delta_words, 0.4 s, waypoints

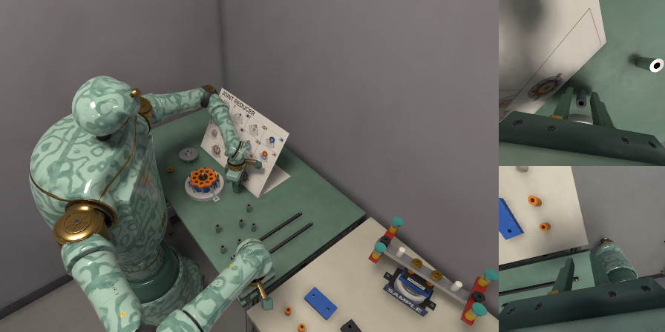R 6 887 366, 0 100 0, -81 0 -58, 30. L -53 974 851, 0 100 1, -31 1 -95, 33. Base. Camera 1002, 0 71 71, 100 0 0

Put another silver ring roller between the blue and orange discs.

L right 2 down 1 near 1 close 33 B500500500
